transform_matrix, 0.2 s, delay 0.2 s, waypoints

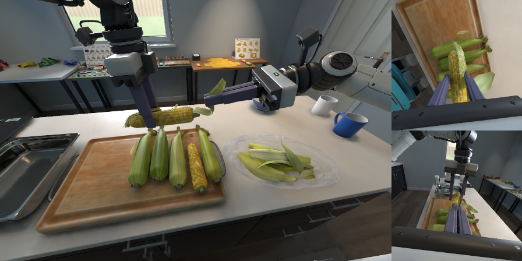R 446 -115 286, 23 94 -27, 97 -23 0, 3. L 481 35 228, -2 -8 -100, 97 -22 0, 41. Base. Head -12 41. Camera 153 -17 451, 74 -16 -66, -21 -98 0
right matrix: 0.059 0.972 0.227 0.446 0.262 -0.234 0.936 -0.115 0.963 0.004 -0.268 0.286; gripper: 0.003
left matrix: 0.223 0.975 -0.018 0.481 0.972 -0.224 -0.075 0.035 -0.077 -0.001 -0.997 0.228; gripper: 0.041
base: 0.000 0.000 0.000
head: -0.208 0.716

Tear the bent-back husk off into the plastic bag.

right matrix: 0.058 0.973 0.224 0.433 0.264 -0.231 0.936 -0.168 0.963 0.005 -0.271 0.289; gripper: 0.005
left matrix: 0.227 0.974 -0.019 0.481 0.970 -0.228 -0.079 0.035 -0.081 -0.001 -0.997 0.228; gripper: 0.031
head: -0.210 0.716
